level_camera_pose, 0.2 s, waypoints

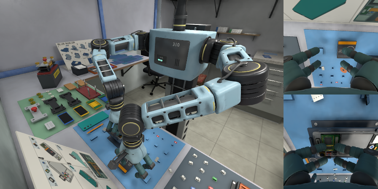R -86 460 423, 11 99 -9, 67 0 74, 15, tips 19 -16 109, 19 15 108, -19 15 108, -19 -15 109. L -25 457 263, 1 100 0, -76 0 65, 48, tips 18 32 116, 19 -32 116, -19 -32 116, -19 32 116. Base. Camera 506, 0 52 86, 100 0 0
R478615356511599491567500574015t500500500i500500500m500500500r500500500 L494614316501600500424500565048t500500500i500500500m500500500r500500500 B500500500

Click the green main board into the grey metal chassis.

R478618356t500501501i500502501m500501500r500499501 Li500499500r500501500
